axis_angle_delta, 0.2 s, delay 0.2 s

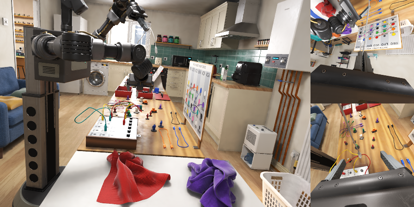R 538 -156 1017, -14 78 -61, 98 17 0, 104. L 538 -111 1333, 61 -35 -71, 50 87 1, 3. Base. Camera 716 -1257 1215, -8 97 -23, 99 10 10

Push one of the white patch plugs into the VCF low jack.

right position: 0.0 0.0 0.0
left position: 0.0 0.0 0.0; rotation: 0.00 -0.58 -0.81 0.1; gripper: 0.0
